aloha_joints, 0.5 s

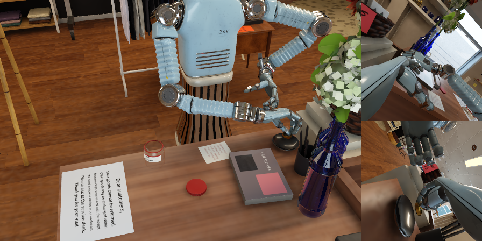R joints 33 10 -50 83 76 -38 -81, 413 235 65, 43 34 -84, -25 93 26, 0, tips 16 80 126, 24 94 127, 7 93 127, -12 91 122, -28 93 107. L joints 19 78 -109 131 -95 -72 -150, 244 152 132, 25 -95 -20, -97 -26 0, 108, tips 17 -26 127, 25 -152 127, 7 -153 127, -11 -153 122, -27 -154 104. Torso joints 613. Camera 1380 -443 988, -77 18 -62, 24 97 -2
[0.336, 1.365, -1.897, 2.280, -1.661, -1.258, -2.613, 1.00, 0.017, -0.026, 0.127, 0.025, -0.152, 0.127, 0.007, -0.153, 0.127, -0.011, -0.153, 0.122, -0.027, -0.154, 0.104, 0.574, 0.177, -0.867, 1.445, 1.332, -0.656, -1.413, 0.00, 0.016, 0.080, 0.126, 0.024, 0.094, 0.127, 0.007, 0.093, 0.127, -0.012, 0.091, 0.122, -0.028, 0.093, 0.107, 0.613]

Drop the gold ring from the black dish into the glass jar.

[0.335, 1.365, -1.897, 2.280, -1.661, -1.258, -2.613, 1.00, 0.016, -0.025, 0.127, 0.025, -0.152, 0.127, 0.007, -0.153, 0.127, -0.011, -0.153, 0.122, -0.027, -0.154, 0.104, 0.508, 0.302, -0.829, 1.594, 1.351, -0.679, -1.382, 0.00, 0.017, 0.086, 0.124, 0.024, 0.088, 0.126, 0.007, 0.089, 0.126, -0.012, 0.090, 0.122, -0.028, 0.092, 0.107, 0.613]
